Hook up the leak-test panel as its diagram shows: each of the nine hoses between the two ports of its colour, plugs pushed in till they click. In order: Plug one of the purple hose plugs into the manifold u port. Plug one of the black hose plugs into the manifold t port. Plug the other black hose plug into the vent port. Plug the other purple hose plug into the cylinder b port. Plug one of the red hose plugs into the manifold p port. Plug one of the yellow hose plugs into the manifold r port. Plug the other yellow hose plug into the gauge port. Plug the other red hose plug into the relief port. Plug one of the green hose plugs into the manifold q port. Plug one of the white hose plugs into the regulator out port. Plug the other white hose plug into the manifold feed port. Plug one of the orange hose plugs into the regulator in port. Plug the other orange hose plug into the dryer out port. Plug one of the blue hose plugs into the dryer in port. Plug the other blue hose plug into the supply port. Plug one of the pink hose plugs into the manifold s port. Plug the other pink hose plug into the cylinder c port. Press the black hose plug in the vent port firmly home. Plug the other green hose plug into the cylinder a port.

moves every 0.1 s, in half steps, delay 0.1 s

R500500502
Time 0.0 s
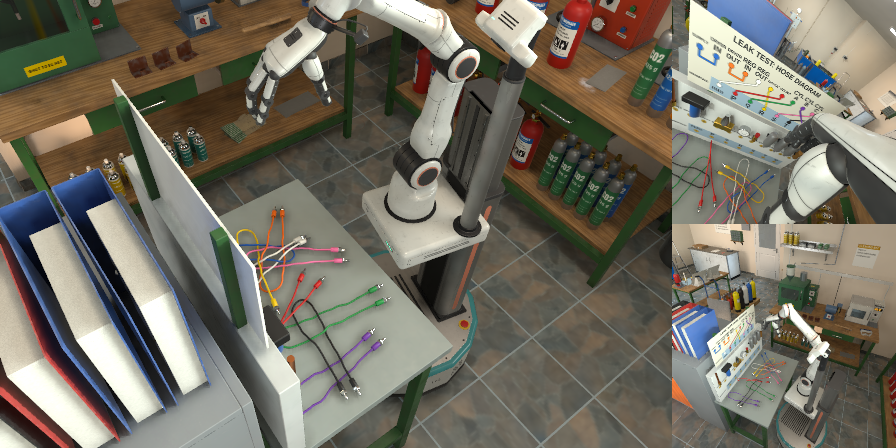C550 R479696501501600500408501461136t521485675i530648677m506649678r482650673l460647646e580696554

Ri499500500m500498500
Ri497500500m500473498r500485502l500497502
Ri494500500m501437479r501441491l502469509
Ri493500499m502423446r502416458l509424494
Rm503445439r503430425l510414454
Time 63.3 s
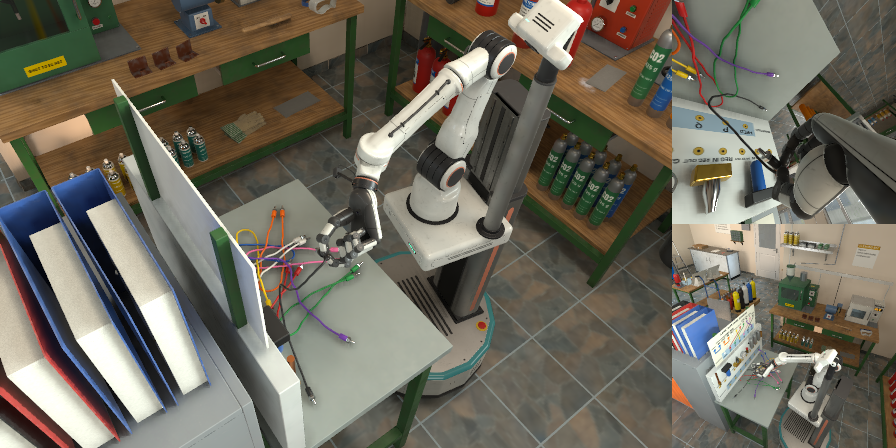C550 R498765446433505426548579461000t526557655i529577656m510564589r486561579l469559572e606699562

R498472502510486530500
R497472504510486530500
R499470504510486532500
R500472502508488531500
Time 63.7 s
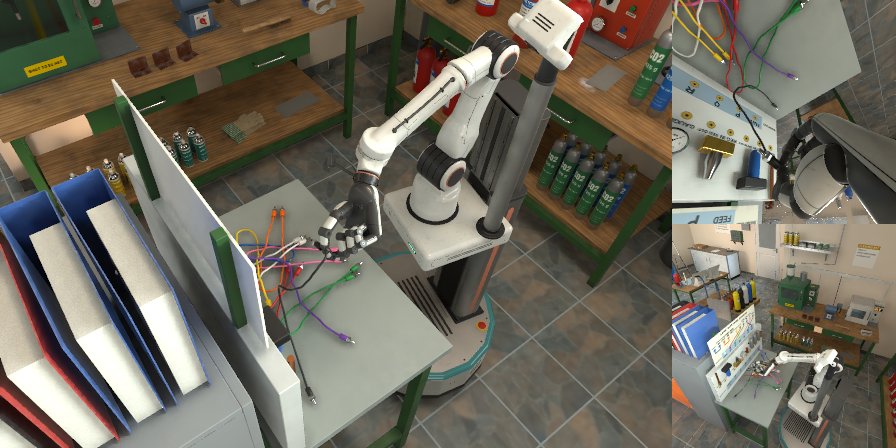C550 R498758446442496419531591473000t526557655i529577656m510564589r486561579l469559572e608700564

R498472502510488532500
R497472504510486532500
R497470504510486532500
R498470502510488530500
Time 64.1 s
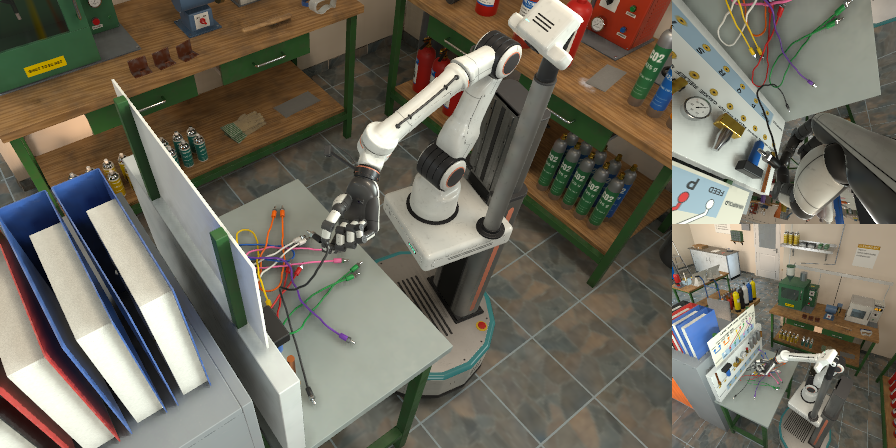C550 R498752446453489412510598483000t526557655i529577656m510564589r486561579l469559572e610701565

R498470502512488530500
R497472504512488530500
R497470504510488532500
R497470504510488532500
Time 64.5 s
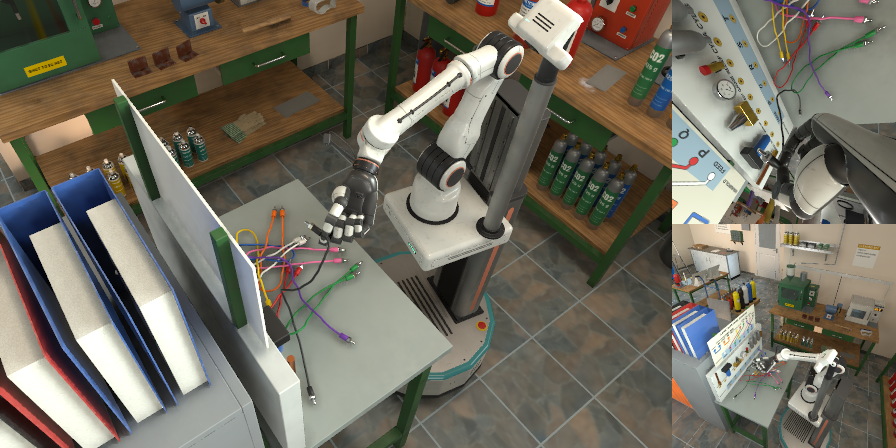C550 R498746446465488407488599492000t526557655i529577656m510564589r486561579l469559572e612702566

R498470502512488530500
R498470502512488532500
R498470502512490532500
R497470504512490530500
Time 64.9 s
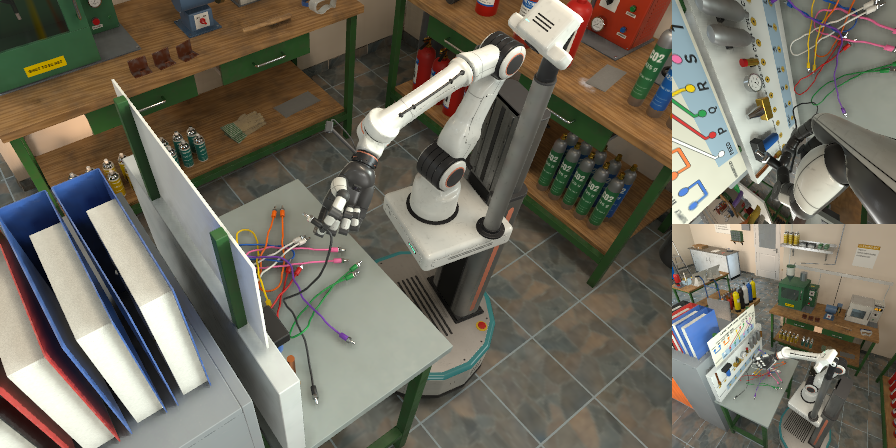C550 R499739446478489403465593498000t526557655i529577656m510564589r486561579l469559572e613702566

R497468504514488530500
R496470503512490532500
R496470501512490532500
R498470502514490530500
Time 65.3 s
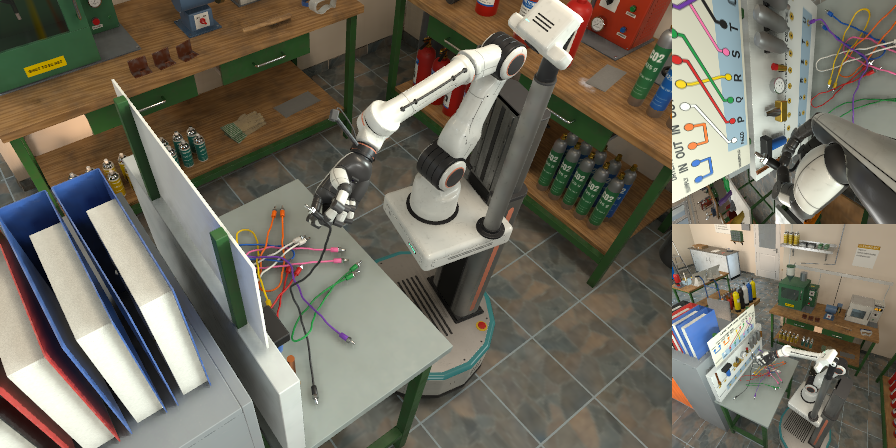C550 R499733446488495401443582503000t526557655i529577656m510564589r486561579l469559572e614703567

R497470504514490530500
R497470504512490530500
R498470502512490530500
R498468502514490532500
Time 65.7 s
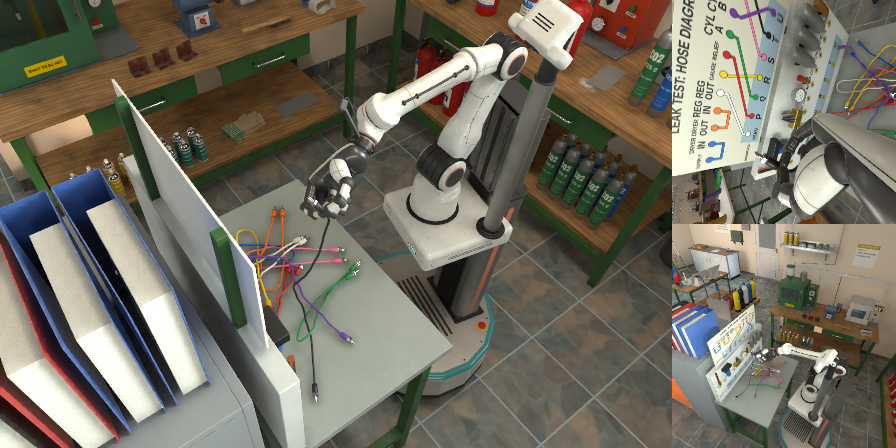C550 R499727446497505400425566505000t526557655i529577656m510564589r486561579l469559572e614703566

R498468502514490532500
R500468502514492530500
R498468502514492530500
R500466502514490532500
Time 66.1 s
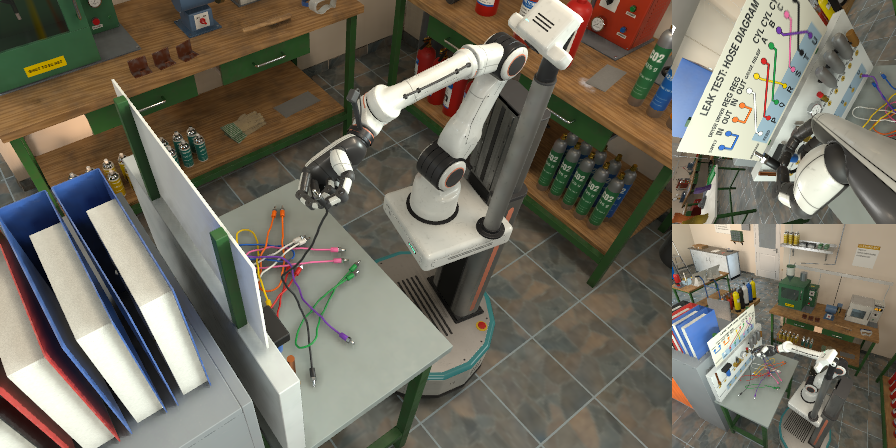C550 R498721446502516401411546505000t526557655i529577656m510564589r486561579l469559572e615703566

R498462502514492532500
R498458502514492530500
R500468502509494523500
R499488504
